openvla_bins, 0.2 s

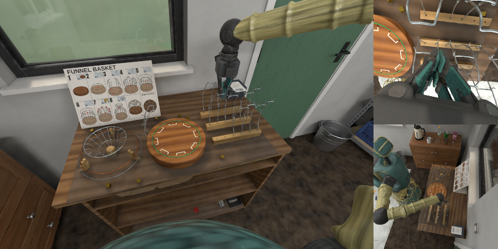R 157 -140 697, 1 73 68, 100 -4 3, 1. Base. Head -9 44. Camera 1458, 0 -71 -70

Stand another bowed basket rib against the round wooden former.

128 125 125 128 128 128 0 128 128 128 128 128
